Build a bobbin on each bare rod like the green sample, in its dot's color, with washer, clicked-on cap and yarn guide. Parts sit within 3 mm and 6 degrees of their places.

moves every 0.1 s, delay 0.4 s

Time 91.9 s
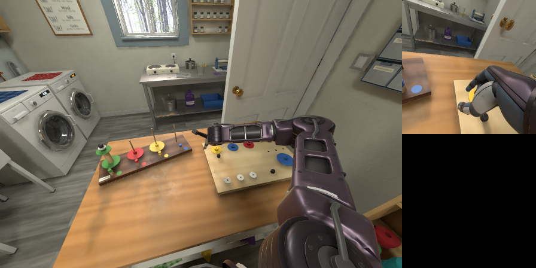C539 R513614367469594515542500591015t512520604i513558606m505536563r492533556l482533550e580556313 E468539

R558501490500507499500
R557501490500507500500e524500459
R558501491500508500500e522501459
R557501491500507500500e518503460
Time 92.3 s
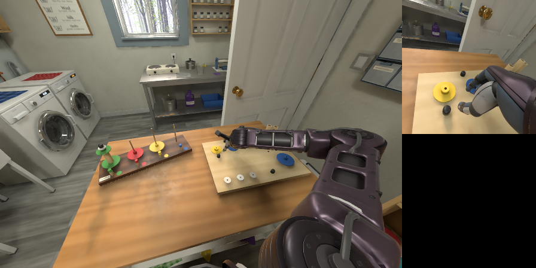C539 R537615364470594517551500586015t512520604i513558606m505536563r492533556l482533550e594556298 E468539

R557501491500507500500
R557501491500507500500
R558501491500507499500
R557502491500507499500
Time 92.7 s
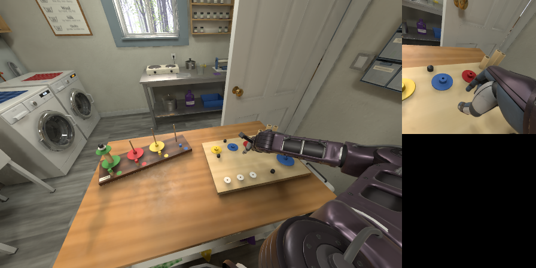C539 R560615361472594520559500581015t512520604i513558606m505536563r492533556l482533550e603556282 E468539

R555502492500507500500
R552502492500507500500
R543503494500506500500e502499489
R531505495500504499500e502501493
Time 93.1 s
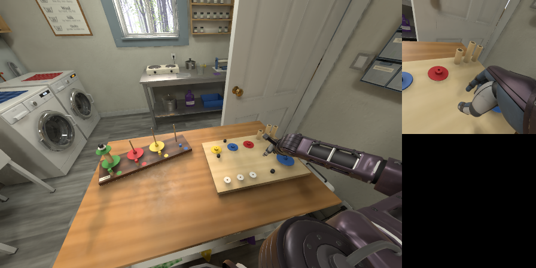C539 R581616357474594522566500576015t512520604i513558606m505536563r492533556l482533550e606555271 E468539

R518506497e501502497
R507505499
R500503500500501500500
hold
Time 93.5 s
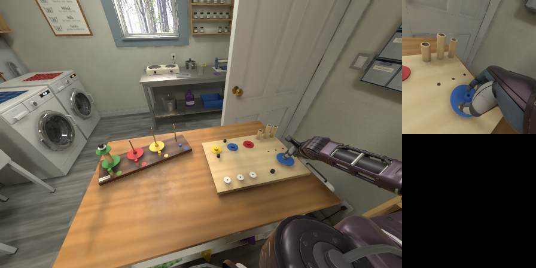C539 R604617354476594524573501569015t512520604i513558606m505536563r492533556l482533550e608554264 E468539

hold
hold
hold
hold
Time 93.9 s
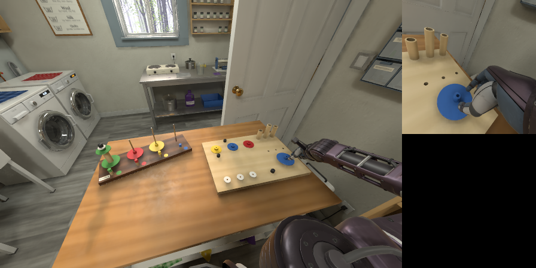C539 R607619354477594525574500568015t512520604i513558606m505536563r492533556l482533550e608554263 E468539

R498500501
hold
R498500501
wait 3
R495503504
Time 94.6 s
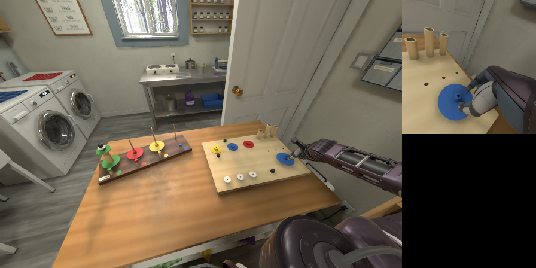C539 R607619354477594525574500568015t512520604i513558606m505536563r492533556l482533550e608554264 E468539

R492506507t500505500i500494500
R492509507
R495510504t500505500i500493500
R497508502t500504500i501493499
Rt500504500i501493500
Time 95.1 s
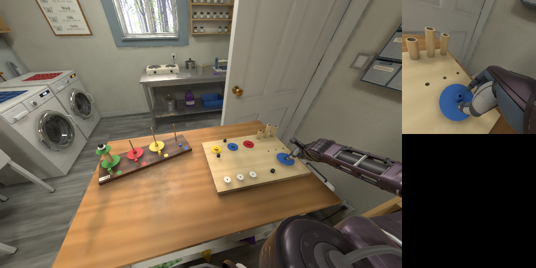C539 R605620355477594525574500568014t512520604i513558606m505536563r492533556l482533550e607555266 E468539

Rt501500500i500498499
Rt501506498i501493497m500500499r500500499l500500499
Rt501512496i502488495m500500497r500500497l500500498
Rt501516495i502486495
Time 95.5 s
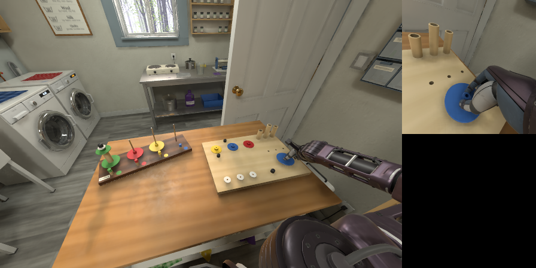C539 R604623357477594525574500568006t513525605i513551606m505536563r492533556l482533550e607556268 E468539

Rm500500497l501500498
R496496500m500500497r500500498l501500498
R489489502500499499500r500500498
R477484505500497499500m500500497r500500498l500500498
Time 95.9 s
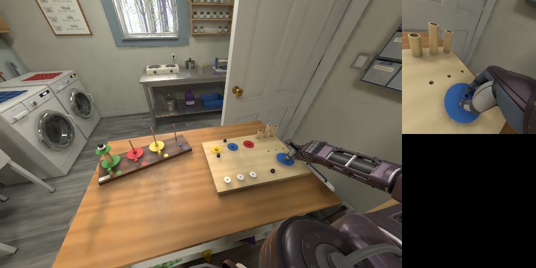C539 R604623357477594525574500568005t513526604i513549605m505537560r492533554l482533549e607556268 E468539

R463482509500495500500
R452483512500495500500m500500497r500500498l500500498
R446484514500495500500
R445485514500494500500
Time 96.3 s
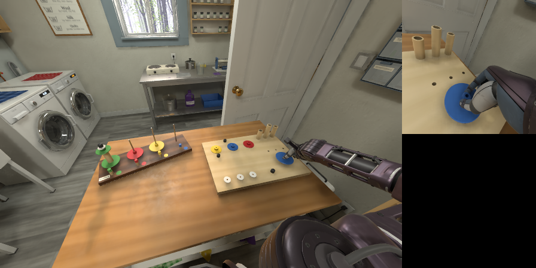C539 R600620357477594525573500569005t512526604i513549605m506537557r492533552l483533547e607555268 E468539

R444486514500494500500m500501498r500501498l500501498
R444486514500494500500
R445486514500494500500
R445486514500493501500
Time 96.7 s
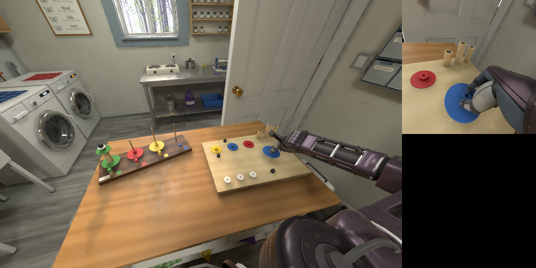C539 R583614362476594523568500573005t512526604i513549605m506537555r492533550l482533545e606555273 E468539

R445486513500494501500
R445486513500494500500r500501499l500501500
R445486513500494500500
R445486514500494500500e473496535
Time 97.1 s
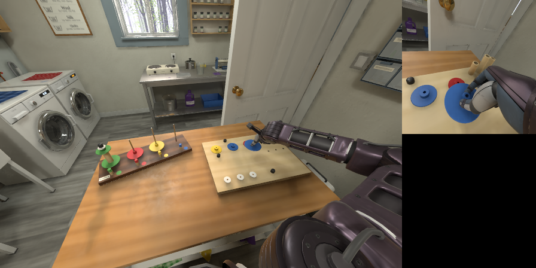C539 R559608368473594521561500579005t512526604i513549605m506538553r492534548l482534543e599555289 E468539

R445486513500494500500
R446486513501494500500t502514495r499501500
R446486513501494500500
R446485513500494500500
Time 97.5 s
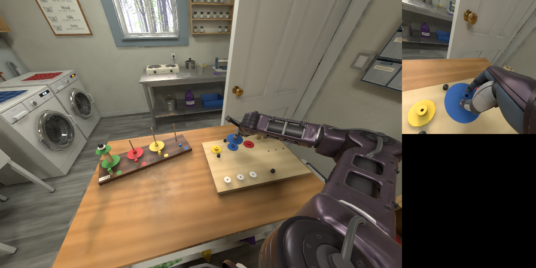C539 R537603374471594518554500584005t512526604i513549605m506538553r492535547l482535543e589555303 E468539

R445485513500494500500
R445486513501494500500
R446486513501494500500
R446486513500494500500
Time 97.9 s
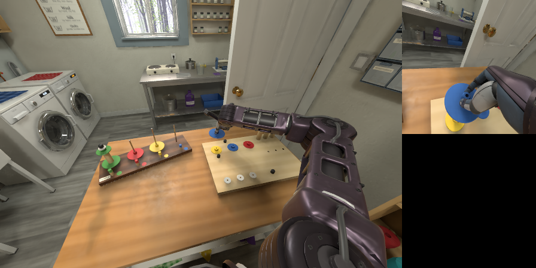C539 R515598379470594516547500588005t513527604i513550605m506538553r491536547l482535543e575554316 E468539

R446485513500494500500e453480515
R447486512501495500500
R449487512501495500500
R456493509500495501500
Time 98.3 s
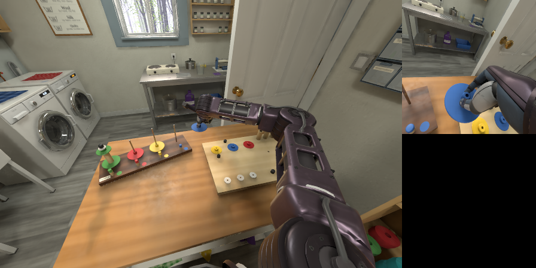C539 R493593385469594513539500592005t513527604i513550605m506538553r491536547l482535543e558553325 E468539

R466497507501496501500
R477502504501497500500
R484508503
R490510501
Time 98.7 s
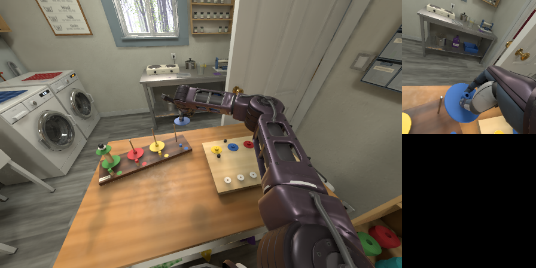C539 R473588390468594510532500595005t513527604i513550605m506538553r491536547l482535543e539547329 E468539

R496507500
R499503499
hold
hold
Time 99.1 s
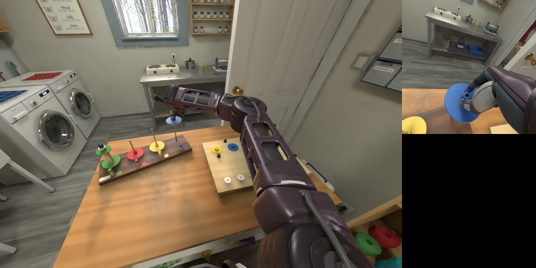C539 R465591392468594510530500596005t513527604i513550605m506538553r491536547l482535543e532549330 E468539

hold
hold
Ri503485494
R501498497
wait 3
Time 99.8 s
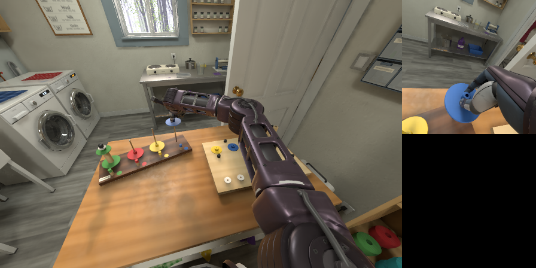C539 R465592392468594510530500595005t513527604i513550605m506538553r491536547l482535543e531549330 E468539

hold
R500501498
R500503498
R500504498
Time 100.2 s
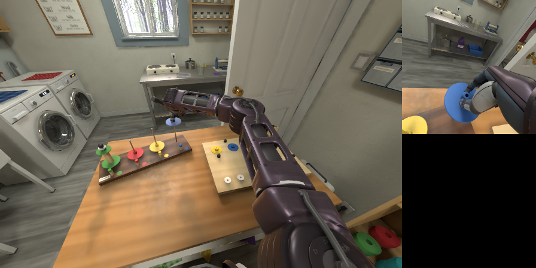C539 R466592392468594510530500595005t513526604i514549605m506538553r491536547l482535543e532549330 E468539

R500504498
R500504498
R500504499
hold
hold
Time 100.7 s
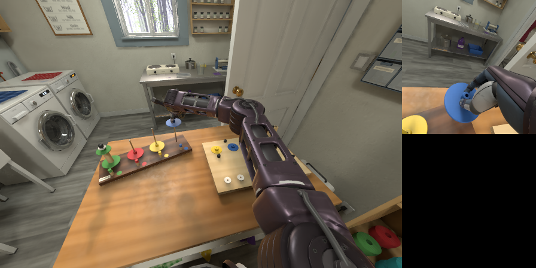C539 R466593391468594510530500595005t513526604i514549605m506538553r491536547l482535543e532550330 E468539

hold
R499507498
R499517498t503514496
R500529499e499510501
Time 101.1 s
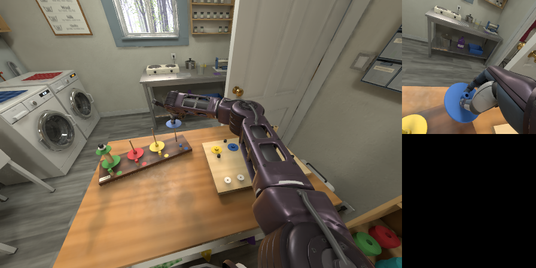C539 R466595392468594510530500595005t513526604i514549605m506538553r491536547l482535543e532551330 E468539

R500536499
R500541499
R500541498
R500535498
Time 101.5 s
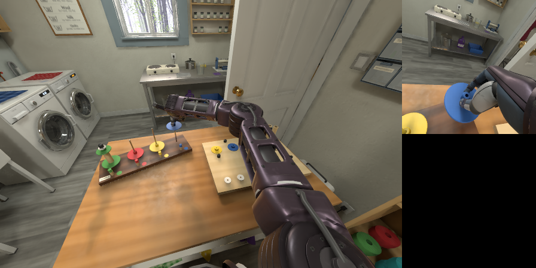C539 R466601391468594510530500596005t513526604i515549605m506538553r491536547l482535543e532553330 E468539

R500527499
R500518499
R500511498t502511497i501490496
R500505499t500504499i500496499
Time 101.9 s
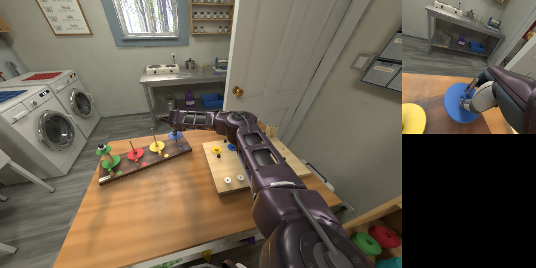C539 R466617391468594510530500596005t514526604i515549605m506538553r491536547l482535543e530561329 E468539

R500501499500500500500t500499500i500501500
Rt500497500i500503500
Rt500496500i500504500
hold
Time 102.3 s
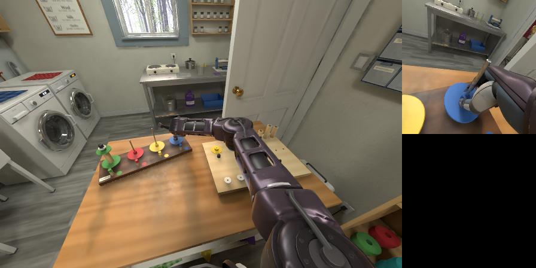C539 R466623391468594510530500596006t514526604i514549605m506538553r491536547l482535543e529565329 E468539

Rt500499500i500503500m500499502r500500501l500500501
Rt499501500i499502500m500499505l500499503
Ri499502500m500499506r500499505l501498505
Rm500499506r500499503l500499503
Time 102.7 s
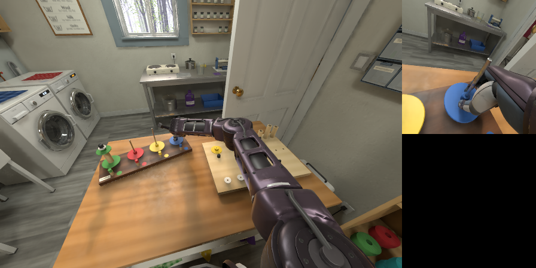C539 R466623391468594510530500596011t514522604i514553606m506538553r491536547l482535543e529565329 E468539

Ri499501500m500500502
Rm500500502r500500502l500500501
Rm500500502
hold
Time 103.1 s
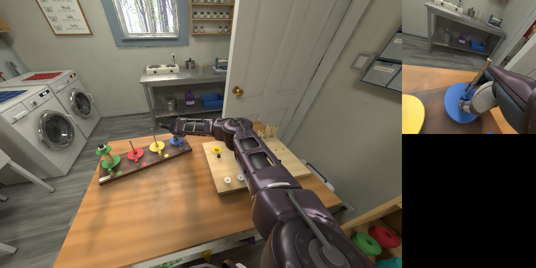C539 R466623391468594510530500596011t513523604i513555606m506536558r491535550l482534547e529565329 E468539

R504496497t500497500i500503500r500500502l500500501
R513491494
R527487494e530489501
R539487496500501500500r500500501l501500501e538488499
R548488499500502500500t500495500i500504500e543490496
R554489501500503500500e545492493
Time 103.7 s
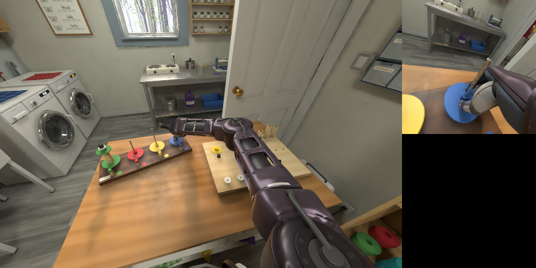C539 R467622391468594510530500595013t513522604i513557606m506536562r491535554l481534549e532564329 E468539

R557490502499503500500r500499501l500499500
R558490502499504500500
R557489503500504500500l500499500
R558489503500503500500
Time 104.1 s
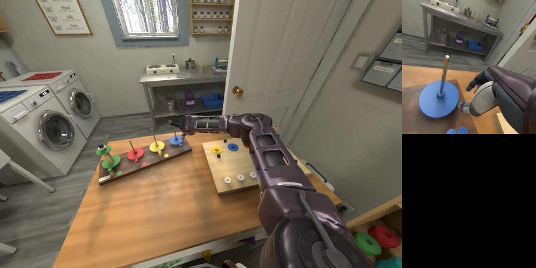C539 R480618390468594511531500595016t513519604i513560606m506536562r491534555l482534549e544560329 E468539

R558489503500503500500
R558490503500503500500
R557491504500504500500
R559490504500504500500
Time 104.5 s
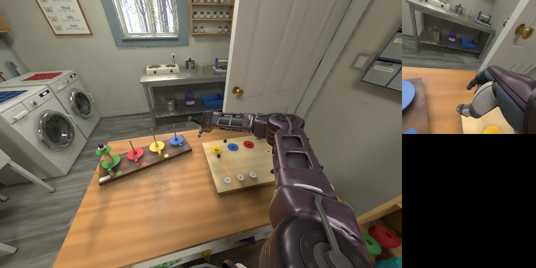C539 R506613392468594512536500593022t513516604i513563606m506536562r491534556l482533550e566557322 E468539

R558490503500503500500
R559490503500503500500
R558490504500504500500
R557490504500504500500
